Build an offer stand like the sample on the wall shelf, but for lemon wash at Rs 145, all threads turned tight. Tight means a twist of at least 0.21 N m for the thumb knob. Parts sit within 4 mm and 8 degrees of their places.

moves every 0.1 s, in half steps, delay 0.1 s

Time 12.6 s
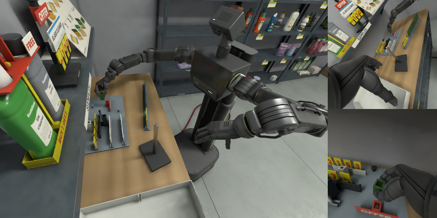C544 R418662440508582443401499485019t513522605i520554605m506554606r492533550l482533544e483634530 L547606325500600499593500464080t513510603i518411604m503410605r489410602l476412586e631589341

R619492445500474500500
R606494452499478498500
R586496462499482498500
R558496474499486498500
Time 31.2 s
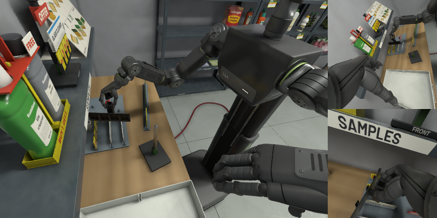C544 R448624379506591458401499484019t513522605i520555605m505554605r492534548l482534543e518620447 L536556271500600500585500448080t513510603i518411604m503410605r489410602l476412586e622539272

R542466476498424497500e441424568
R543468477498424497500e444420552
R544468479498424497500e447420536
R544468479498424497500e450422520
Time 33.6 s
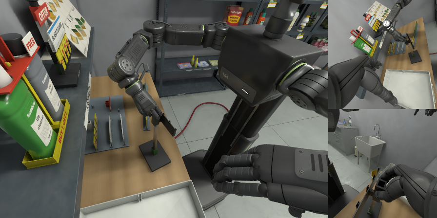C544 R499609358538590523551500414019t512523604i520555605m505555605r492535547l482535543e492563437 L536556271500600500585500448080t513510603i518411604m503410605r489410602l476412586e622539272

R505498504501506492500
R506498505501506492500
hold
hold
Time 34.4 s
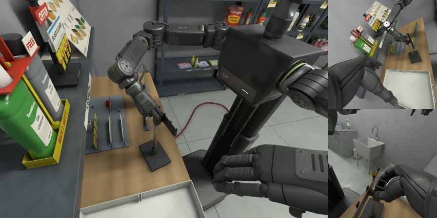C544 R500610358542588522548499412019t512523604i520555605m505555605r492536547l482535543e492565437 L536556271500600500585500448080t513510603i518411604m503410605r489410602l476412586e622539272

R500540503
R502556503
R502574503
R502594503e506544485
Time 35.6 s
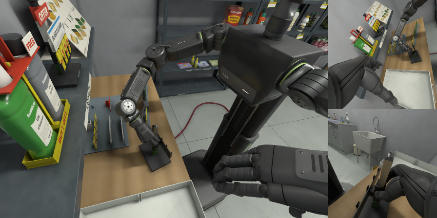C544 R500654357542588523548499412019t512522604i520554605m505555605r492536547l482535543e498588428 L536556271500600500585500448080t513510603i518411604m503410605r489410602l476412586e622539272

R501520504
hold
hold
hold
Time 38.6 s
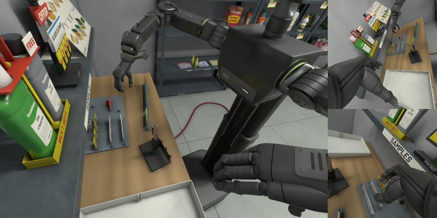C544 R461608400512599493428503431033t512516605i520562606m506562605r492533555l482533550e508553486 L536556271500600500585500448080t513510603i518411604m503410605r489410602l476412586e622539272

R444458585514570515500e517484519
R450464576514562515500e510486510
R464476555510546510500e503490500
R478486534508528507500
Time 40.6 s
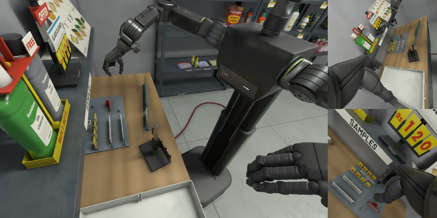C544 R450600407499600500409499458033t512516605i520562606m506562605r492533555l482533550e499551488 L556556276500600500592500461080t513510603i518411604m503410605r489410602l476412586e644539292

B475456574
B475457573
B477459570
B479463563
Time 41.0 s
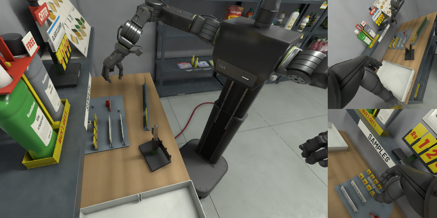C544 R453600395499600499420499440033t512516605i520562606m506562605r492533555l482533550e483551483 L584555289500600499598500481080t513510603i518411604m503410605r489410602l476412586e666539323

B482469554
R502500499 B486476541
B491484527
B496493512
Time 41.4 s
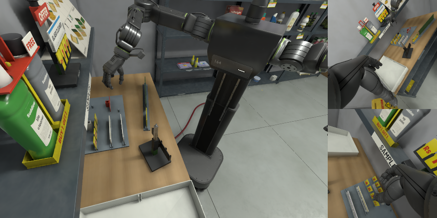C544 R455601387499600499430499429033t512516605i520562606m506562605r492533555l482533550e474551479 L601555302500600499600500496080t513510603i518411604m503410605r489410602l476412586e676539344

hold
hold
hold
hold
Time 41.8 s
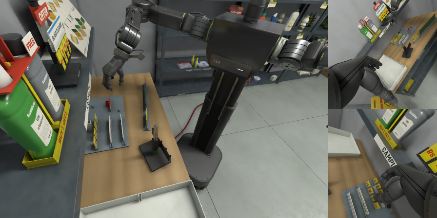C544 R456601385499600500430499428033t512516605i520562606m506562605r492533555l482533550e474551479 L602556301500600500600500497080t513510603i518411604m503410605r489410602l476412586e677539344

hold
hold
hold
hold
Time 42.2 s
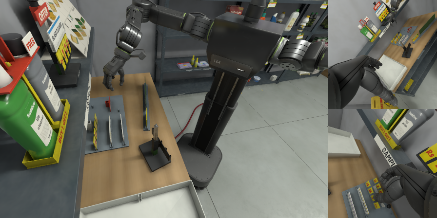C544 R456601386499600499430499428033t512516605i520562606m506562605r492533555l482533550e474551479 L602555302500600499600500497080t513510603i518411604m503410605r489410602l476412586e677539344

hold
hold
hold
hold
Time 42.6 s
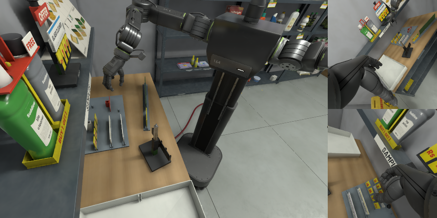C544 R456601385499600499430499428033t512516605i520562606m506562605r492533555l482533550e474551479 L602556301500600499600500497080t513510603i518411604m503410605r489410602l476412586e677539345

R500500503 L501500504
R501508502e499508496 L501508502e496506498
R501518502e499518496 L501518502e496518498
R501530502e500532497 L501530502e496530498
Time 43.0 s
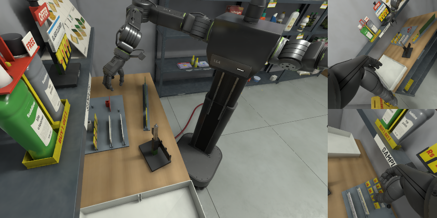C544 R456601385499600499430499428033t512516605i520562606m506562605r492533555l482533550e474552479 L602556302500600499600500497080t513510603i518411604m503410605r489410602l476412586e677540345

R501540502e500542497 L501540502e496542498
R501552502e500552497 L502552503e499552498
R502562503e499558496 L501562504e499558498
R502568503e498560497 L501568504e502562499
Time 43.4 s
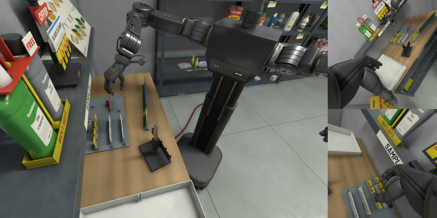C544 R456609385499600499430499428033t512516605i520562606m506562605r492533555l482533550e474560479 L602564302500600499600500497080t513510603i518411604m503410605r489410602l476412586e677549345

R502560503e499556498 L501560502e499556498
R500554503e500554497 L501554502e499554498
R500552503e500552497 L501552502e496552498
R500556503e499556496 L502556503e499556498
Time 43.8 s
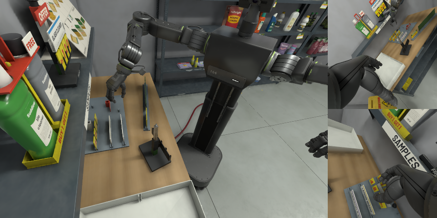C544 R456619385499600499430499428033t512516605i520562606m506562605r492533555l482533550e473570479 L602574302500600499600500497080t513510603i518411604m503410605r489410602l476412586e677558344

R501554502e499554496 L502554503e499554498
R501550502e499552496 L502550503e499550498
R501548502e500548497 L501548502e497548500
R501550502e500552497 L500550503e496550498
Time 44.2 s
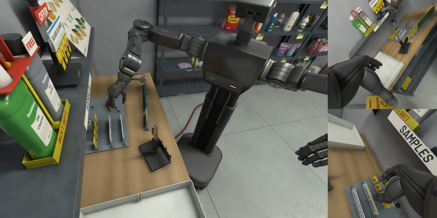C544 R456629385499600499430499428033t512516605i520562606m506562605r492533555l482533550e473579479 L603584302500600499600500497080t513510603i518411604m503410605r489410602l476412586e677567345

R501552502e500554497 L500552503e496554498
R501554502e500556497 L500554503e497554500
R501554502e500556497 L501554502e497556500
R502556503e499558498 L502556503e499556498
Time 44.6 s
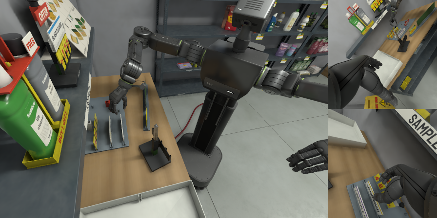C544 R456638385499600499430499428033t512516605i520562606m506562605r492533555l482533550e473588478 L602593302500600499600500497080t513510603i518411604m503410605r489410602l476412586e677577345

R502550503e499554498 L502550503e499552498
R501548502e499548498 L502548503e499548498
R500544503e500546497 L501544502e497546500
R500548503e500548497 L501548502e497550500
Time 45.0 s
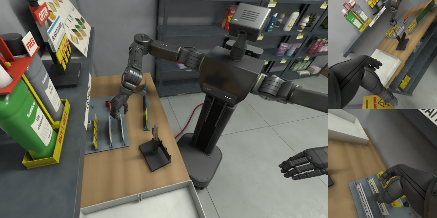C544 R456647385499600499430499428033t512516605i520562606m506562605r492533555l482533550e473597479 L602602302500600499600500497080t513510603i518411604m503410605r489410602l476412586e677585344

R501552502e500554497 L501552502e497552500
R501554502e500556497 L500554503e497554500
R501546502e500554497 L500548503e496552498
R501536502e500546497 L501536502e493544498
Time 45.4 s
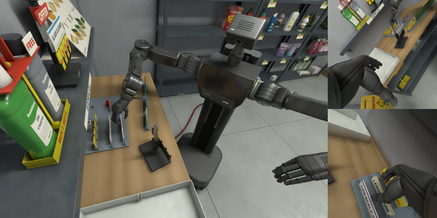C544 R456656385499600499430499428033t512516605i520562606m506562605r492533555l482533550e473606479 L602611302500600499600500497080t513510603i518411604m503410605r489410602l476412586e677594345

R501524502e500532497 L502524503e496530498
hold
hold
hold
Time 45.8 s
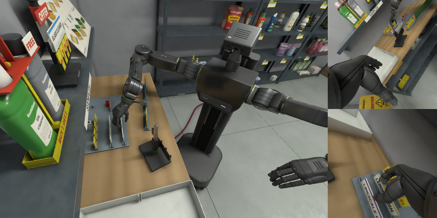C544 R456660385499600499430499428033t512516605i520562606m506562605r492533555l482533550e474610479 L603615302500600499600500497080t513510603i518411604m503410605r489410602l476412586e677598345

R496500505500502500500t500502500i500498500m500499500
R471502515500510500500t500503500
R441502528500522500500t501508499i500496499m500496499r500501499l500500499
R409504542500532500500t500501500i500499500m500499500r500501500l501500500
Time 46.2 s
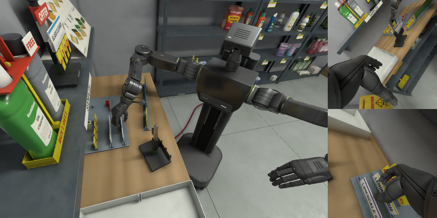C544 R452660387499600499427499432028t513520605i520560605m506561605r492534555l482533550e474610479 L603615302500600499600500497080t513510603i518411604m503410605r489410602l476412586e677598345

R389504552500538500500t500505499i500497499m500497499l500500499
R380504557500542500500t500499500i500499500m500499500r500500501l500500501
R376504559500544500500e499500496
R376504559501546502500e499496488
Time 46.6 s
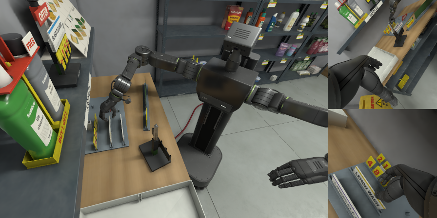C544 R433661396500600499413500450024t513522604i520558605m506559605r492534556l482533550e474612481 L602615302500600499600500497080t513510603i518411604m503410605r489410602l476412586e677598345

R381506555500544503500e496496478
R404514546500534503500l500500499
R433524531500524503500
R462524519501514502500
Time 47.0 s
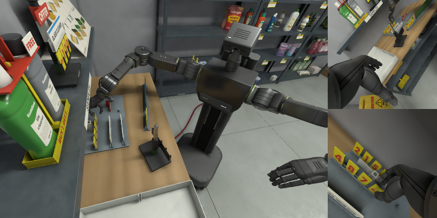C544 R415663403500600499405500470025t513521604i520558605m506559605r492534556l482533550e473612478 L602615302500600499600500497080t513510603i518411604m503410605r489410602l476412586e677598345

R483516511
R494506505
hold
hold
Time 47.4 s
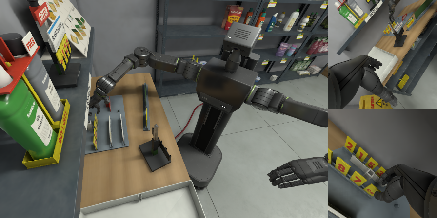C544 R413665405500600500404500473025t513521604i520558605m506559605r492534556l482533550e473613477 L602615302500600499600500497080t513510603i518411604m503410605r489410602l476412586e677599345

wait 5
R502510499t500504500i500496500m500496500
R502522499
R502530499t500504500i500496500m500496500
R501530502498502501500t500504500i500496500m500496500
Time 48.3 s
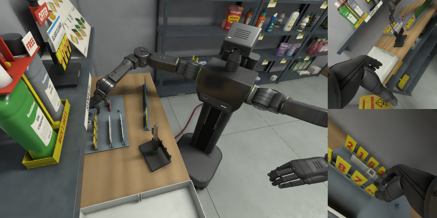C544 R413667404499600500404500473018t513524604i520555605m506555605r492534556l482533550e473613477 L602615302500600499600500497080t513510603i518411604m503410605r489410602l476412586e677599345

R501522502i500496500m500496500
R501514502t500504500i500495500m500495500 L501498502
Rt500504500i500495500m500495500
Rt500504500i500495500m500495500
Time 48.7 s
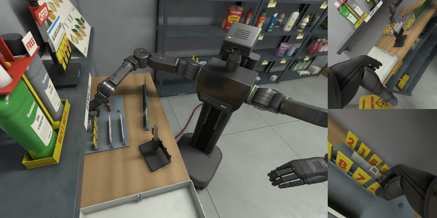C544 R413671404499600500404499474009t513528604i520549605m506550605r492534556l482533550e473614476 L602615302500600499600500497080t513510603i518411604m503410605r489410602l476412586e677598344

Rt500504500i500495500m500495500
Rt500504500i500495500m500495500
Rt500501500i500497500m500499500
R501494502t500505498i499498499m499499499r500500499
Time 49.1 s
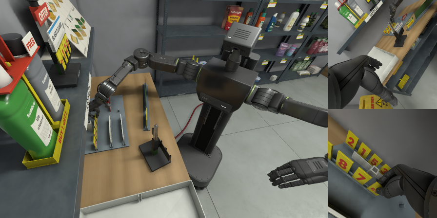C544 R413671404499600500404499473001t513531605i520545606m506545606r492534556l482533550e473614476 L602615302500600499600500497080t513510603i518411604m503410605r489410602l476412586e677598344

R501468502t501510496i499497498m499497498r500500497l500500498
R501434502t501513495i499496497m499495497l501500498
R501404502t501511496i499495497
R504388502i498493497m500494497r500500498l501501498e503466498
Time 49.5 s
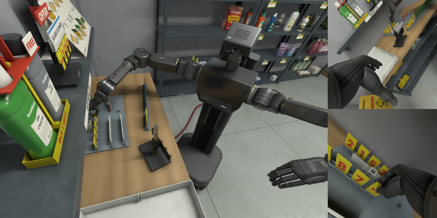C544 R413665404499600500404499474000t513533604i520545605m505545605r492534553l482533548e473613477 L602615302500600499600500497080t513510603i518411604m503410605r489410602l476412586e677598344

R514382499i498493498r500500498l500500498e505460496
R530384493502498499500r500500498l500500498
R562402483503496500500m500495498r500500498l500500498
R593424474506494501500
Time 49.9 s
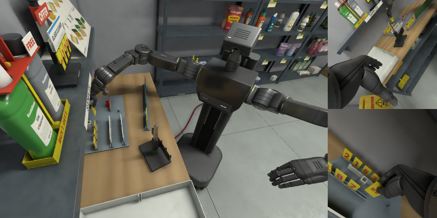C544 R415646403499600500404499473000t513533604i519545605m505545605r492534551l482533546e474606478 L602615302500600499600500497080t513510603i518411604m503410605r489410602l476412586e677598344

R619446465507492502500r499500498l500500498e508466501
R632464462507492502500e510456493
R638474460507492502500e515440483
R640482459507492500500r500501499l500501499e521426474
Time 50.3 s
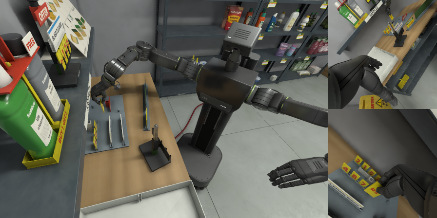C544 R434637397497600503405498469000t513533604i519545605m506545605r491534549l482533544e476600478 L602615302500600499600500497080t513510603i518411604m503410605r489410602l476412586e677598344

R640486459507492500500e526418465
R639492462507492500500e530416457
R640496463508492501500e536418448
R639500462508492501500r500501499l500501500e538422438
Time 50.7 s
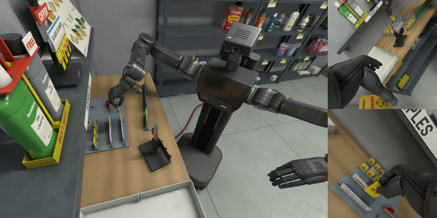C544 R458635390496600507407498464000t513533604i519545605m506545605r492535548l482534543e480586471 L602615302500600499600500497080t513510603i518411604m503410605r489410602l476412586e677598344

R641504460506492501500e548420428
R641508458506492501500e565410420
R641512460506492501500e574414413
R641516460507492500500e575430407
